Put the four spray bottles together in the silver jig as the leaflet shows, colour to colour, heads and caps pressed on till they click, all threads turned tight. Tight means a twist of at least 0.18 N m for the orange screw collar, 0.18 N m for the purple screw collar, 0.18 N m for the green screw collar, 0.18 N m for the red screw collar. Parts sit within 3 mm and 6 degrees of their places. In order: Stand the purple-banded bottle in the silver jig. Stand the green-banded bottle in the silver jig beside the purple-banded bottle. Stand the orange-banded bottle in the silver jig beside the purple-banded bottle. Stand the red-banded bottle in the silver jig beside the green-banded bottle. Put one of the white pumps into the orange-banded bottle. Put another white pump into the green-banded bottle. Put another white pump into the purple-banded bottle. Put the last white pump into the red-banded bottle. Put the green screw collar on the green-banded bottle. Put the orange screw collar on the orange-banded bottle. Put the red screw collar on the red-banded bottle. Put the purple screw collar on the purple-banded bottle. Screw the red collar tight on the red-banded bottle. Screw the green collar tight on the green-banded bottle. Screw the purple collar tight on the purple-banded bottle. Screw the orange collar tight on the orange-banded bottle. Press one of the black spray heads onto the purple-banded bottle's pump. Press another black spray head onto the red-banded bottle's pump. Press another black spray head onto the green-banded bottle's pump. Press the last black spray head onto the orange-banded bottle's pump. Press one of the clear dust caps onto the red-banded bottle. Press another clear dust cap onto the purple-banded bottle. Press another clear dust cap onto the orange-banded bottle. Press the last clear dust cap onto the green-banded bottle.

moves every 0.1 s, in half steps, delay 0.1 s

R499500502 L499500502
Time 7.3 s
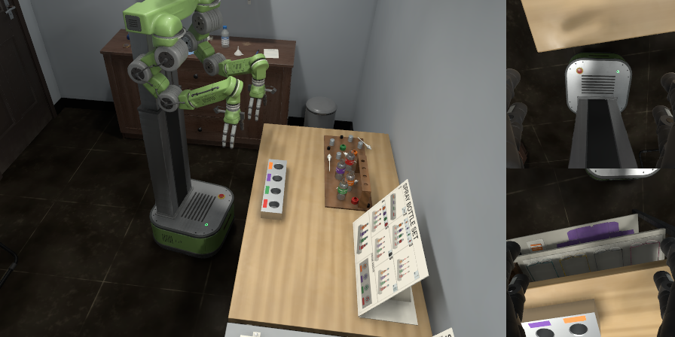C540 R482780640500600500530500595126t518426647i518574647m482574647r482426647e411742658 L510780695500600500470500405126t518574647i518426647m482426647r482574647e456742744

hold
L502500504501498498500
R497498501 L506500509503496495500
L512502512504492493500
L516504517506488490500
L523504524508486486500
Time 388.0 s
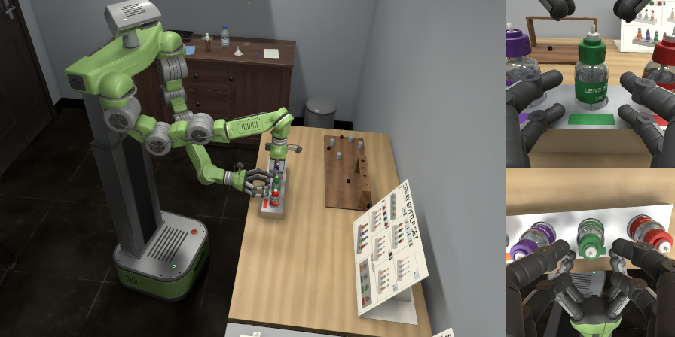C540 R528775575500600500496500400037t519474647i518526646m482527646r482474646e453728579 L517796578599509487487500401053t518535647i518466647m482466646r482536647e422770655

R502496513500398500500t500508498i500490498m500491498r500509498e510518506 L501498567
R500500514500394500500t500497501i500504502m500503502r500496502e509520505 L508500571
R499498513500392500500i500504501r500496501e506512506 L510500567
R499498513500392500500e504502505 L519502545
R499498513500392500500e501498506 L529502518
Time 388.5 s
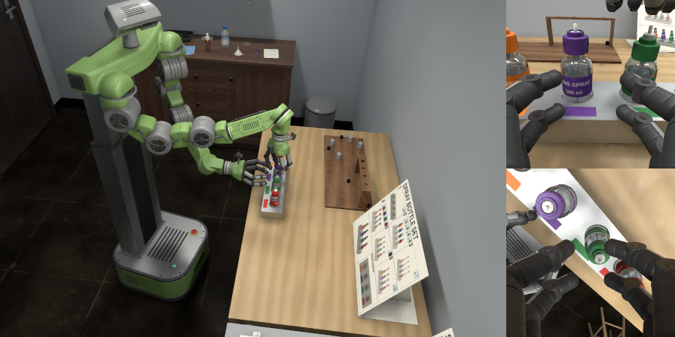C540 R529774578500600500574500433029t519477646i518522646m482522646r482478646e454732580 L518795593599509487487500401053t518535647i518466647m482466646r482535647e418770666

R499500513500392500500m500501500e503498507 L535502500
R500498512500392500500 L538502495
R500498512500392500500 L533502497
R499498513500392500500e504498505 L523500498
R498498515500392500500e501494506 L510500499
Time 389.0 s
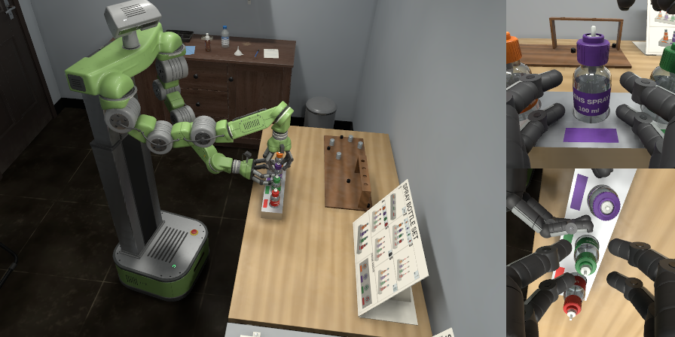C540 R530774581500600500596500529033t519475647i518525647m482524647r482475646e455733582 L528796595599509488487500401053t518535647i518466647m482466646r482535647e421771663

R496498514500392500500e504496505
R496500514500392500500e506500506
R499498513500392500500e504498505 L500498500
R500500512500390500500e506500506
R500498512500392500500e506500506
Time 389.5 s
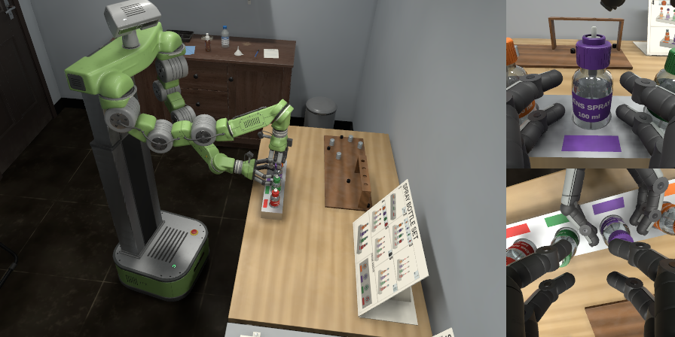C540 R530774586500600500515500599033t519475647i518525647m482524647r482475646e455732584 L530796595599509487487500401053t518535647i518466647m482466646r482535647e422771662

R499498513500392500500e506502506 Le501500498
R499496513500392500500e506500506 Le501496498
R499498513500392500500e501496506
R498498515500392500500
R499500513500392500500e501502506
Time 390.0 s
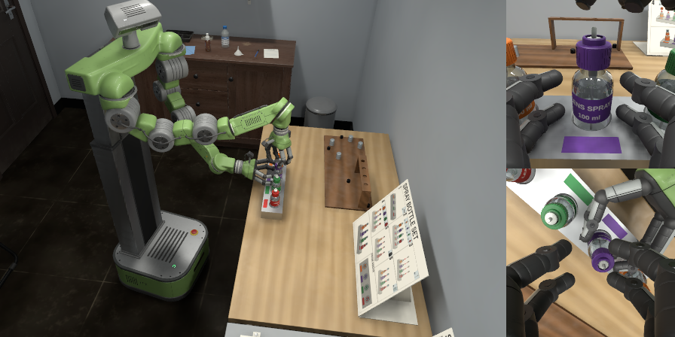C540 R530774589500600500430500572033t519475647i518525647m482524647r482475646e456732585 L530796595599509487487500401053t518535647i518466647m482466646r482535647e422771662

R499500513500390500500e501502506
R499498513501392498500e501502506
R497498512501392498500e501502506
R498496511500398500500
R498498511500406500500
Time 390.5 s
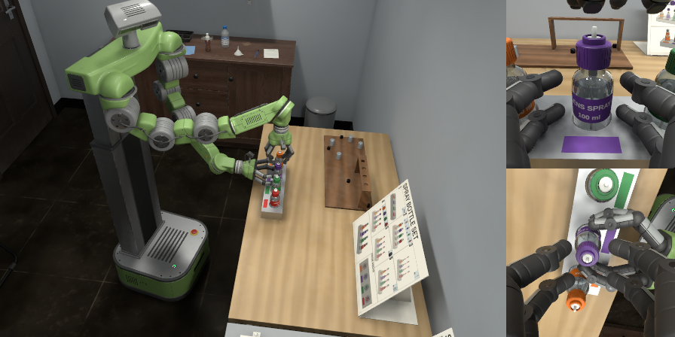C540 R531774593500600500405500468033t519475647i518525647m482524647r482475646e457733588 L530796595599509487487500401053t518535647i518466647m482466646r482535647e422771662

R499498509500428500500
R497498505500454500500 Lt500498500i500502500m500501500r500498500
R496498502501478498500 Lt500495500i500505500m500505500r500495500
Lt500495500
R497498501500498500500 Lt500495500i500505500r500495500
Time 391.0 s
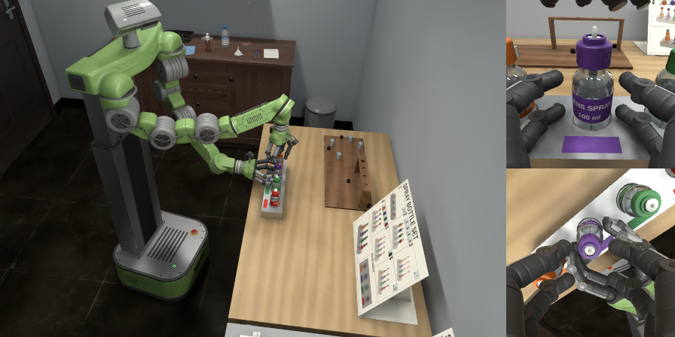C540 R531774594500600500431500428033t519475647i518525647m482524647r482475646e457734588 L530796595599509487487500401050t518533647i518467647m482467646r482533647e422771662

Lt500495500i500505500m500504500r500495500
Lt500495500i500505500m500504500r500495500
Lt500495500i500505500m500504500r500495500
R497498498 Lt501500500i500505500m500504500r500499500
Lt500501500i500501500m500504501
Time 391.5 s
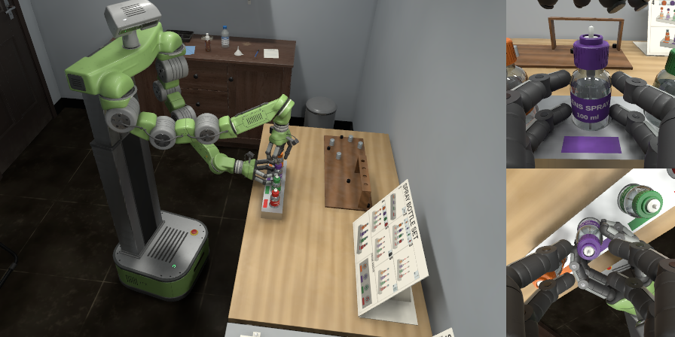C540 R531774595500600500432500427033t519475647i518525647m482524647r482475646e458734588 L530796595599509487487500401035t518525647i518474647m482474646r482527647e422771662

Lt500492498i500510497m500509498r500489497
Lt500481494i500522492m500521493r500475492
Lt500474489i500533485m500532485r500464484
Li500533485m500532485
Lm500532485r500468485
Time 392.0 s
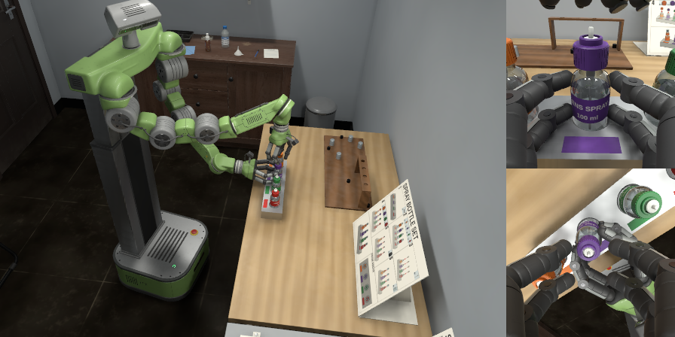C540 R531774594500600500431500427033t519475647i518525647m482524647r482475646e458734588 L530796595599509487487500401029t519522646i518477646m482477646r482523646e422770662

Lt500479491r500469486
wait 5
R497500498
hold
hold
hold
R497506501500510500500
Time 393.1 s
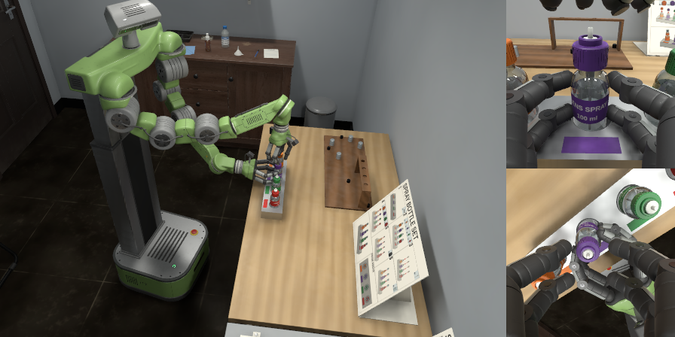C540 R531774594500600500431500427033t519475647i518525647m482524647r482475646e457734588 L530796595599509487487500401028t519521645i518477646m482477646r482523646e422771662

R498516503500516500500
R498528503500514500500
R497532501498508499500
R497530501500504500500
R497522501t500503500i500497500m500497500r500502500
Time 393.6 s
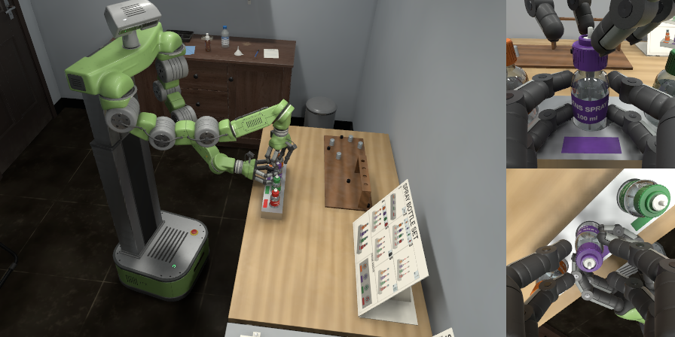C540 R531782595499600500424499435033t519475647i518525647m482524647r482475646e457738589 L530796595599509487487500401028t519521645i518477646m482477646r482523646e422771662

R496510500t500509500i500492500m500491500r500508500
R496504500t500512500i500488500m500488500r500512500
Rt500511500i500488500m500489500r500512500
Rt500505498i500493498m500492497r500507498
Rt500516493i500477490m500477489r500522490
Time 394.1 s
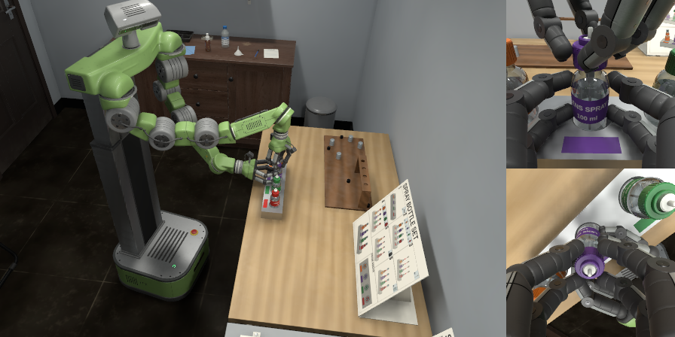C540 R531783595499600500424500435008t519488646i518512646m482512646r482487647e457740588 L530796595599509487487500401028t519521645i518478646m482477646r482523646e422771662

R498498499498508499500t500517492i500477488m500476488r500523488
R498496499499550497500t500516492i500479488m500477488r500523488
R497496501501592498500t499512494i500482491m500480490r500521490
R496496500500612500500t499511494i500481490m500480489r500522489
R497496498500616500500 Lt499480492i501532486m501532485r501469487
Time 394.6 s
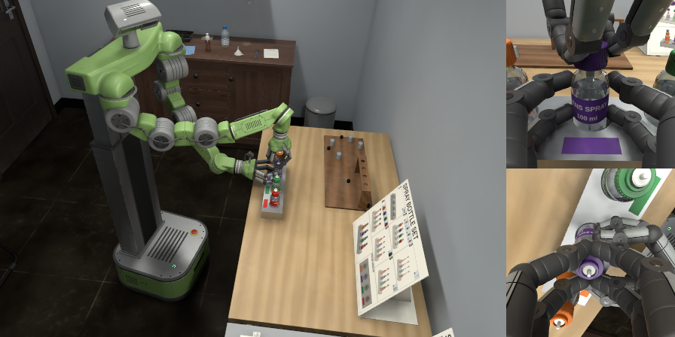C540 R531784595500600500401500487000t520495644i518506644m482506644r482491645e456738588 L530796595599509487487500401028t519521645i518478646m482477646r482523646e422770662

R498496499500618500500
R498496499500618500500t499510495i500483491m500482491r500519491e501480498
R497496501500616500500t499509496i500485492m500484492r500517492
R496496500500616500500t499507497i500487494m500486494r500515493
R497496498500616500500t499506498i500489495m500488495r500513494
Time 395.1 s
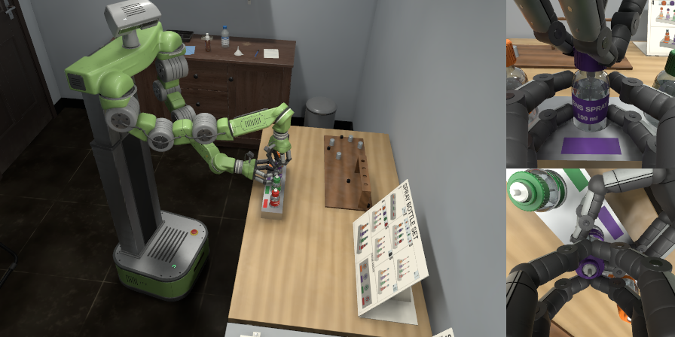C540 R531784595500600500444500583000t520495644i518506644m482506644r482492645e455733588 L530796595599509487487500401028t518522646i518478646m482477646r482523646e422770662

R497496498500618500500t499505498i500491496m500489496r500511496e501488498
R498496499500618500500t499503499i500493497m500491497r500509497e503494499 Lt500478491i501531486m501531485r501469486
R497498501499616502500t499501500i500495499m500494498r500506498e503496499
R496498500499616502500t499500500i500497499m500496498r500504498e503500499
R496498500500618500500t499499500i500498499m500497499r500503499e501500498
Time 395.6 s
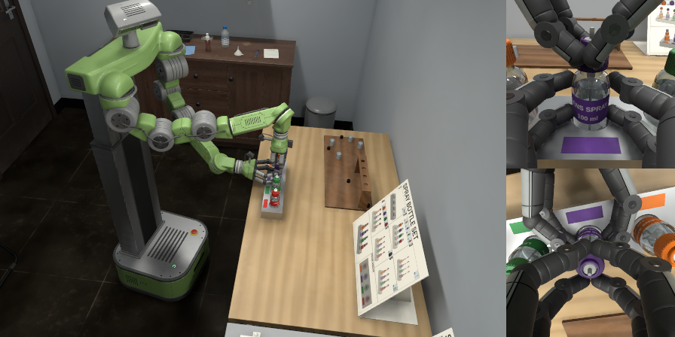C540 R531784595500600500539500592000t520495645i518507645m482508646r482491646e455731588 L530796595599509487487501401028t519522646i518478646m482477645r482523646e422770662

R496498500500618500500t499498500i500499499m500498499e501498498
R497498498500616500500m500498500r500502500e501498498 L497500501
R498498499500616500500i500500501m500499500r500501500e501498498 Li501531486m501531485r501469486
R497498501500618500500t499499501e501500498 Li501531486m501531485r501469486
R496500500500618500500e501500498 Li501531486m501531485r501469486
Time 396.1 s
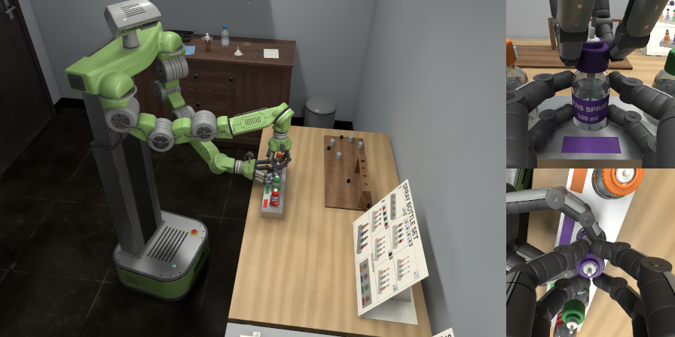C540 R531784595500600500600500496000t519492646i518508646m482509646r482491646e455731588 L530796595599509487487501401028t519522646i518478646m482477645r482523646e422771662

R496500500500618500500t499501501e499498497 Lt499479491i501531486m501531485r501469486
R497500501500618500500i500501499e501502498 Li501531486m501531485r501469486
R497500501500616500500e501500498 Li501531486m501531485r501469486
R497500501500616500500m500497500e499498497 Li501531486m501531485r501469486
R497500501500618500500r500501500e499502497 Li501531486m501531485r501469486
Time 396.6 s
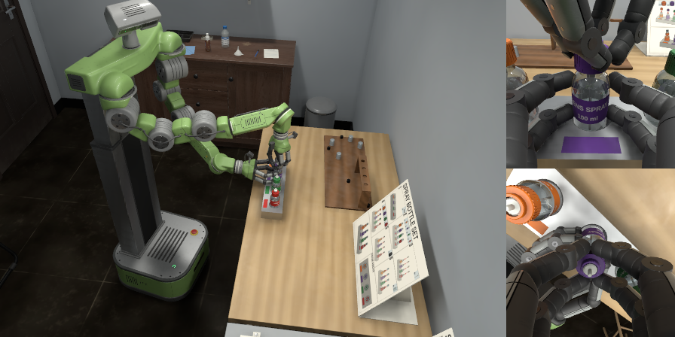C540 R531784595500600500541500409000t519493647i518509646m482510647r482491646e455730588 L530796595599509487487500401028t518522646i518478646m482477645r482523646e422770662

R496498500500618500500t499496500i500503501m500502500r500497500e500500500 Li501531486m501531485r501469486
R497498501498610499500t499488500i500510501m500509500r500490500 Li501531486m501531485r501469486
R497500501498570499500t499484500i500515501m500514500r500486500e502500501 L497500501i501531486m501531485r501469486e501498498
R497500501500526500500t500486500i500514500m500514500r500486500 Li501531486m501531485r501469486e501502498
R498498499500506500500t500493500i500508500m500508500r500492500 Li501531486m501531485r501469486
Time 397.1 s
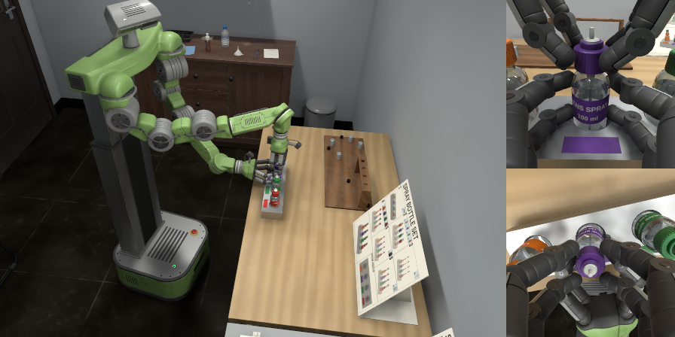C540 R531784595500600500467500406028t518478647i518521647m482521647r482479646e455731588 L530796595599509487487500401028t518522646i518478646m482477645r482523646e422770662

Li501531486m501531485r501469486
Li501531486m501531485r501469486
Li501531486m501531485r501469486
R496498500500492500500 Li501531486m501531485r501469486
R496498500500450500500 Li501531486m501531485r501469486
R497498501500406500500 Li501531486m501531485r501469486
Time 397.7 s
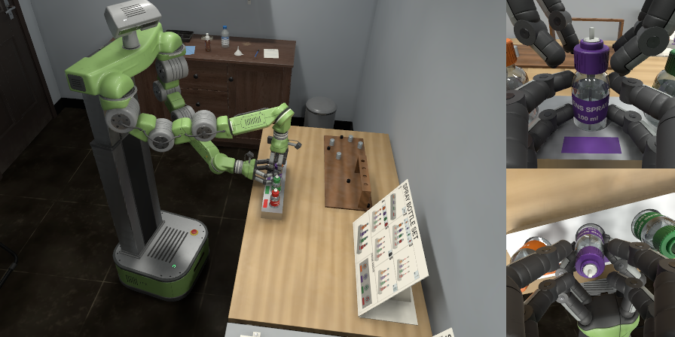C540 R531784594500600500473500404033t518475647i518524646m482524647r482475646e455731588 L530796595599509487487500401028t518522646i518478646m482477645r482523646e422770662

R497500501500388500500 Li501531486m501531485r501469486
R497498501502384501500 Li501531486m501531485r501469486
R497500501502382501500 Li501531486m501531485r501469486
R497498501501382498500 Li501531486m501531485r501469486
R497498498501382498500 Li501531486m501532485r501469486
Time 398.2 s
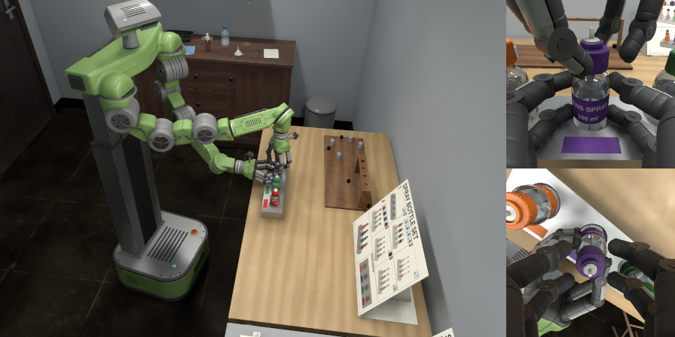C540 R531784595500600500571500430033t518475647i518524646m482524647r482475646e455736588 L530796595599509487487500401028t518522646i518478646m482477645r482523646e422770662

R497498501500384500500 Li501531486m501532485r501469486
R497500501500384500500 Li501531486m501531484r501469486
R497498501500382500500 Li501531486m501532484r501469486
R498498499500384500500 Li501531486m501531484r501469486
R498498499500384500500 Li501530486m501531485r501469486
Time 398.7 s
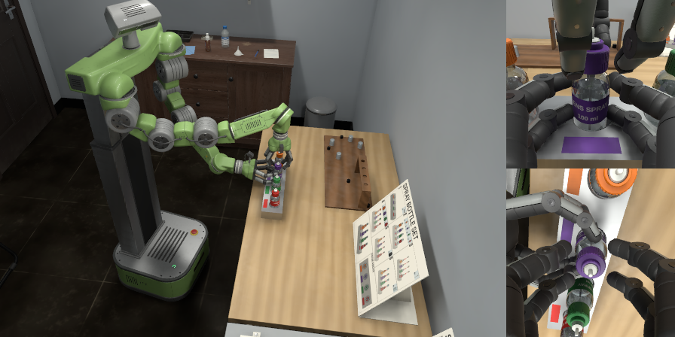C540 R531784595500600500594500533033t518475647i518524646m482524647r482475646e456739588 L530796595599509487487500401028t518522646i518478646m482478645r482523646e422770662

R496498500500382500500 Li501530486m501531485r501469486
R496498500500382500500 Li501530486m501531485r501469486
R497498501500384500500 Li501530486m501531485r501469486
R497498501500384500500
R496500500500382500500
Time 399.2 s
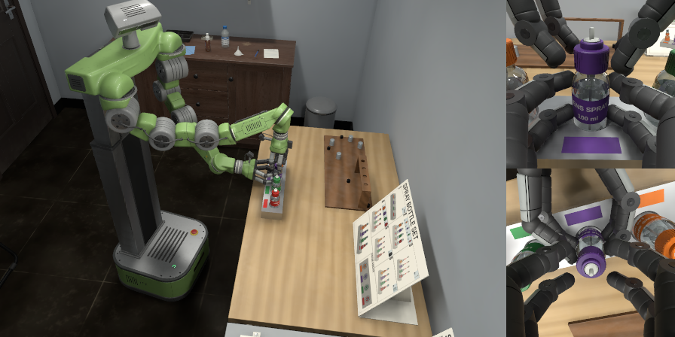C540 R531784595500600500513500599033t518475647i518524646m482524647r482475646e457742588 L530796595599509487487500401028t518522646i518478646m482478645r482523646e422770662

R496498500500384500500
R497496501500384500500
R498498499500384500500
R497500501500382500500
R497498501501382498500t500503500i500498500m500496500r500502500
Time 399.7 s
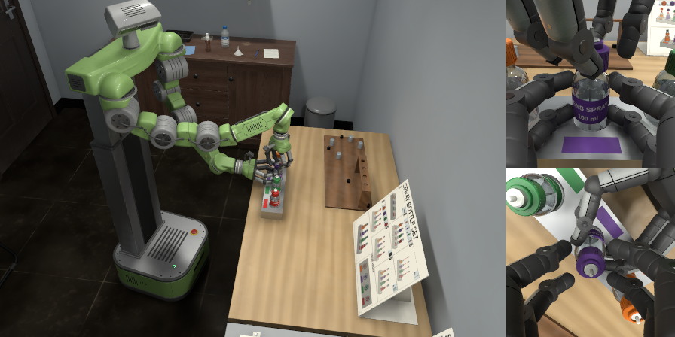C540 R531784595499600500424499565033t518475647i518524646m482524647r482475646e458744588 L530796595599509487487500401028t518522646i518478646m482478645r482523646e422770662

R496498500501382498500t500509500i500492500m500491500r500508500
R497498498500384500500t500512500i500488500m500487500r500512500
R497498501500384500500t500511500i500488500m500492500r500512500
R497498501500390500500t500505500i500495500m500494500r500505500
R496498500501430498500t500501500m500498499r500502500
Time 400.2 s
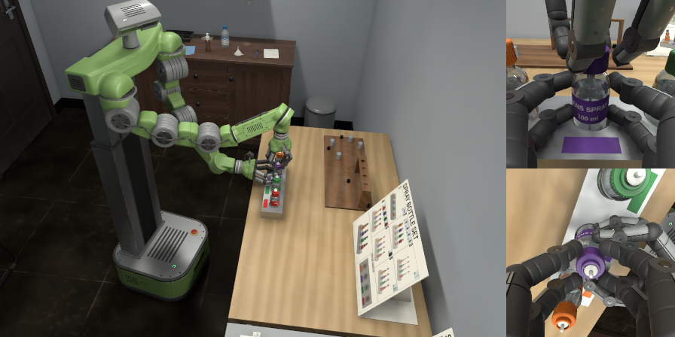C540 R531784595499600500413500451009t518488647i518513647m482513647r482487647e458745589 L530796595599509487487500401028t518522646i518478646m482478645r482523646e422770662

R496498500501474498500t500509496i500487495m500485494r500513495
Rt500517492i500476488m500475487r500524488
R497498501500510500500t500517492i500477488m500475487r500523488
R497496501498552499500t500512494i500483491m500481490r500517491
R496496500498596499500t499508496i500487494m500486493r500514494
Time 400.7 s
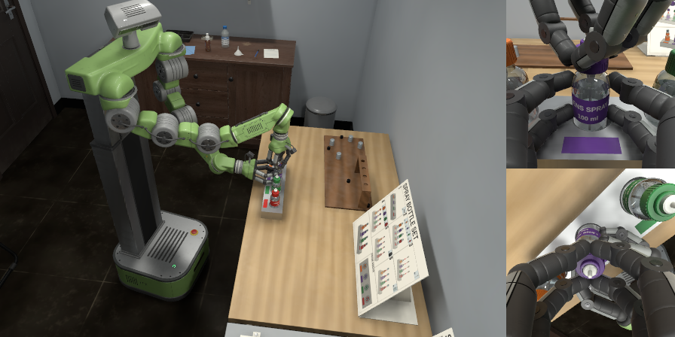C540 R531784595500600500420500440000t519494645i518507645m482506645r482492645e458746589 L530796595599509487487500401028t518522646i518478646m482478645r482523646e422770662

R496496500500614500500t499506497i500489495m500489495r500511495
R498496499500616500500t499505498i500491496m500490496r500509496
R498496499500618500500t499504499i500493497m500492497r500507497
R496496500500618500500t499503499i500494498m500493497r500506498
R496496500500616500500t499502499i500496499m500495498r500504499
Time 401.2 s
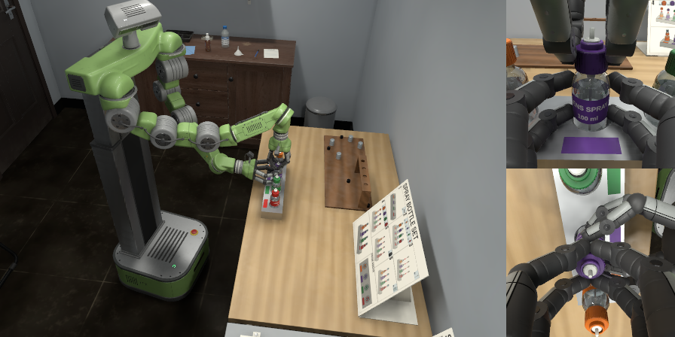C540 R531784595500600500409500541000t519493646i518507645m482507646r482492645e457743588 L530796595599509487487500401028t518522646i518478646m482478645r482523646e422770662

R496498500500616500500t499501499i500497499m500497498r500503499
R498498499500618500500i500498499m500498499r500502499
R498498499500618500500t499500500i500499500r500501500
R496498500500616500500m500498500
R496498500500616500500m500497499
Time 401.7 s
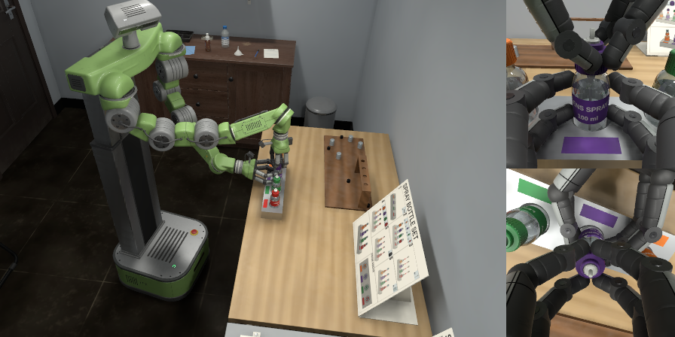C540 R531784595500600500496500600001t519491646i518508646m482509646r482491646e456739588 L530796595599509487487500401028t518522646i518478645m482478645r482523646e422770662

R496498500500616500500i500499499m500498499
R498498499500618500500
R498498499500618500500i500500499r500501500
R496498500500616500500m500499500
R496498500500616500500t499500500i500500501r500500499
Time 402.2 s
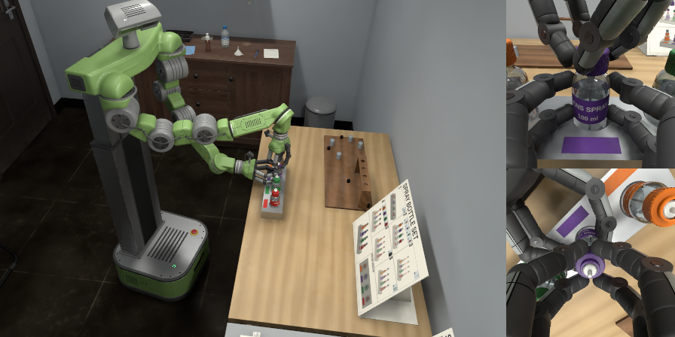C540 R531784595500600500587500549002t519491646i518509646m482509646r482490646e455732588 L530796595599509487487500401028t518522646i518478645m482478645r482523646e422770662

R497498501500618500500
R497498501500618500500
R496498500500616500500t500501500m500497500
R496498500500616500500r500500501
R497498498500616500500
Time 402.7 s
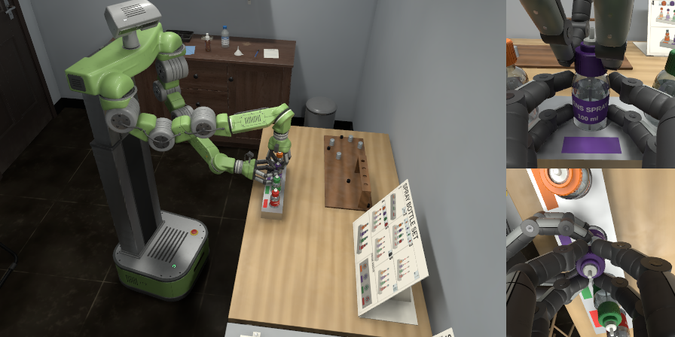C540 R531784595500600500583500444002t519491646i518509647m482510647r482490646e454724588 L530796595599509487487500401028t518522646i518478645m482478645r482523646e422770662

R497498501500616500500
R497500501498616499500i500501500m500498499
R497500501498618499500t500497500i500504500m500502499r500497500
R497500501500610500500t500490500i500511500m500510500r500491500
R497498501500570500500t500486500i500515500m500514500r500487500
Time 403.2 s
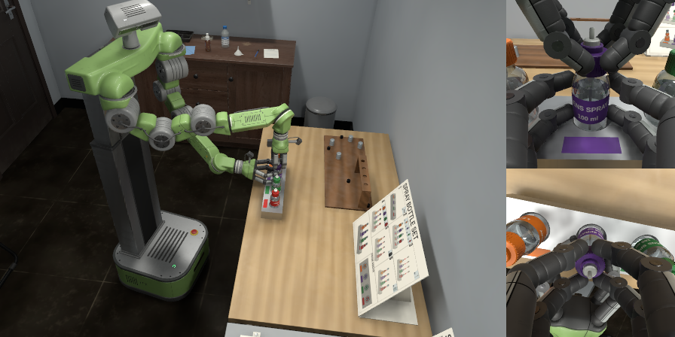C540 R531784595500600500498500400003t519490647i518509646m482510647r482489647e454724588 L530796595599509487487500401028t518522646i518478645m482478645r482523646e422770662

R496498500500528500500t499488500i500513500m500513500r500488500
hold
Rt500498500i500503500m500503500r500497500
R498498499
hold
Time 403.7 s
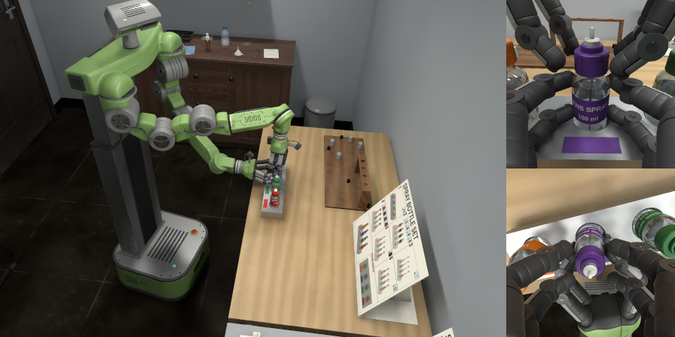C540 R531785595499600500466500406033t518476647i518524646m482524647r482476647e454724588 L530796595599509487487500401028t518522646i518478645m482478645r482523646e422770662

R497498501501492498500e500512500
R497498501501454498500
R497498501500410500500
R498498499500390500500
R496500500500388500500
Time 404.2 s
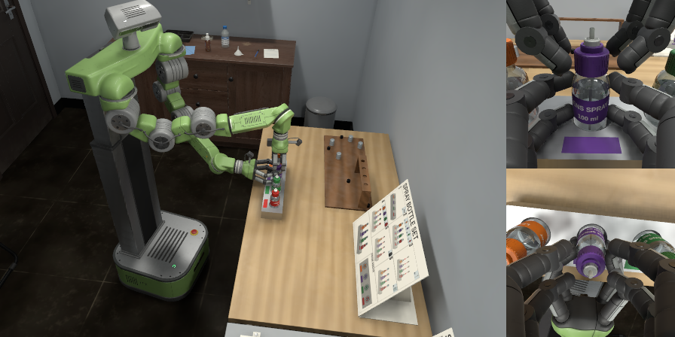C540 R531784595500600500511500401033t519476647i518524646m482524647r482476647e454727588 L530796595599509487487500401028t518522646i518478645m482478645r482523646e422771662

R496500500500388500500
R497498501500386500500
R497498501500386500500
R498498499500388500500
R498500499500388500500
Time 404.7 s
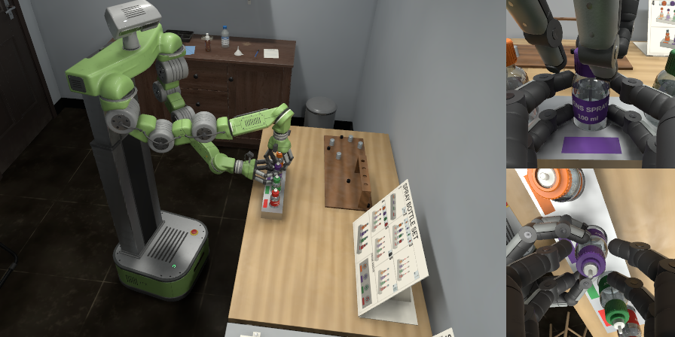C540 R531784595500600500596500472033t519476647i518524646m482524647r482476647e455733588 L530796595599509487487500401028t518522646i518478645m482478645r482523646e422771662

R498498499500388500500
R496498500500386500500
R497498501500386500500
R497500501500388500500
R497500501500388500500
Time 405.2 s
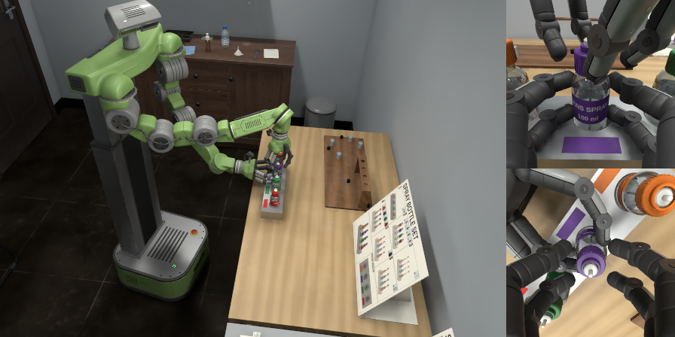C540 R531784595500600500578500563033t519476647i518524646m482524647r482476647e456737588 L530796595599509487487500401028t518522646i518478645m482478645r482523646e422771662

R496498500500386500500
R497498501500388500500
R498498499500388500500
R497498501500386500500
R496500500500386500500
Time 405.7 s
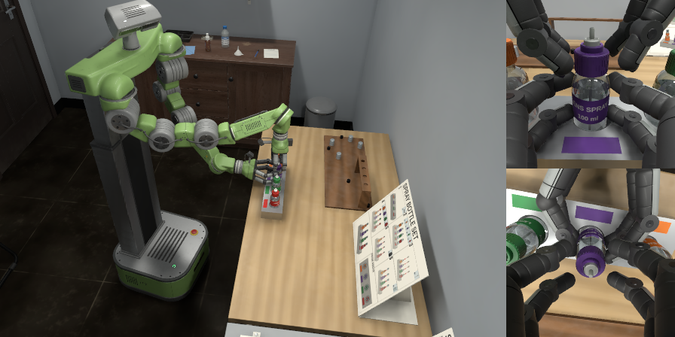C540 R531784595500600500471500596033t519476647i518524646m482524647r482476647e456741588 L530796595599509487487500401028t518522646i518478645m482478645r482523646e422771662

R496498500500388500500
R498498499500388500500
R498498499500388500500t500503500i500498500m500497500r500503500
R497498501500388500500t500509500i500492500m500491500r500509500
R497498501500388500500t500512500i500488500m500487500r500512500
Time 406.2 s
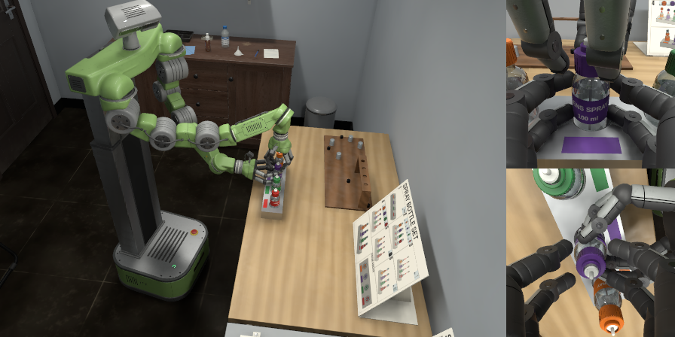C540 R531785594500600500405500532030t519477647i518524646m482523647r482477647e457743588 L530796595599509487487500401028t518522646i518478645m482478645r482523646e422771662

R496500500500388500500t500511500i500488500m500489500r500511500
R496498500501394498500t500505500i500495500m500494500r500506500
R497498501501432498500m500498499r500502499
R496498500498474499500t500506497i500490496m500489495r500511495
Rt500512494i500482491m500481491r500519491
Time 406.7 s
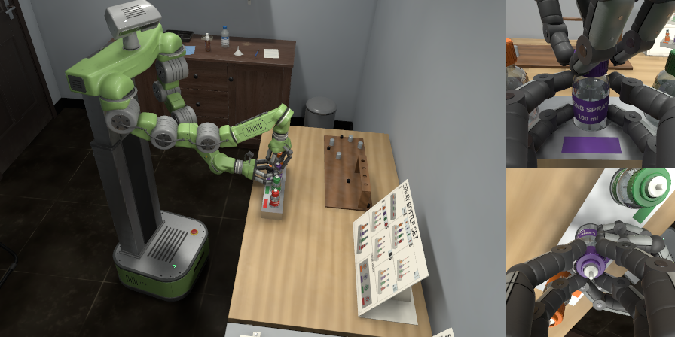C540 R531785595500600500413500450006t519490646i518511646m482510646r482489646e458745589 L530796595599509487487500401028t518522646i518478645m482478645r482523646e422771662

R497498501500510500500t500507497i500490496m500490496r500510496
R498496499500554500500t499506497i500491496m500490496r500510496
R498496499500596500500t499506497m500490495 Lt500479491i501530487m500532484r501469487
R496496500500614500500r500510495
R497496498500618500500t499507497i500489495m500488494r500511495
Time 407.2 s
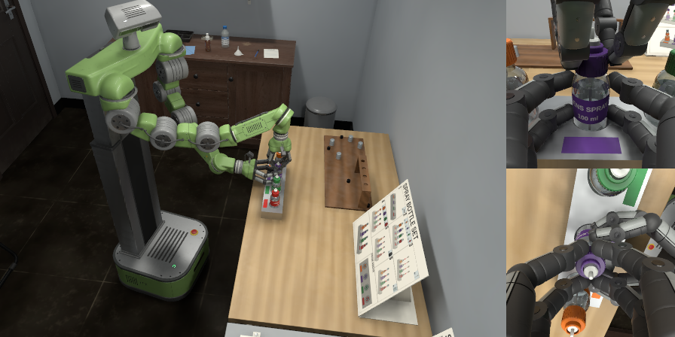C540 R531785595500600500400500508001t519491645i518508645m482508645r482492645e457744589 L530796595599509487487500401028t518522646i518478645m482478645r482523646e422771662

R498496499500618500500t499509496i500488494m500487494r500513494
R498496499498618499500i500487493m500486493r500514493
R496496500498618499500t500510495i500486493m500485492r500514493
R496496500500618500500t500510496i500487494m500485493r500514494
R496496500500616500500t499509496r500513494
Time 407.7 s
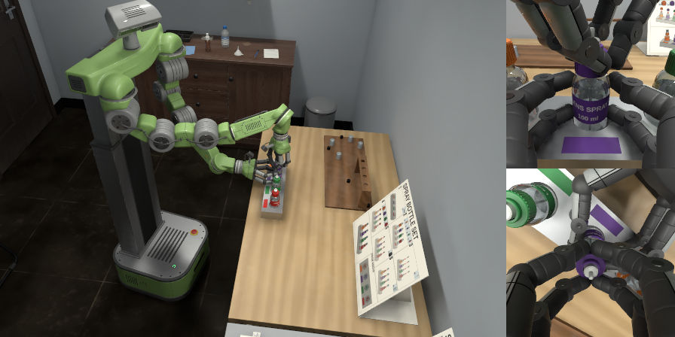C540 R531785595500600500453500588000t519493645i518508645m482507645r482493645e456740589 L530796595599509487487500401028t518522646i518479645m482478645r482523646e422771662

R497496498500616500500i500488495m500487494
R497496501500618500500t499506497i500489495m500488495r500511495
R497496501500618500500t499503499i500496498m500494498r500505498
R497496501500618500500t499503499
R496496500500618500500t499502499i500498499m500496499r500502499
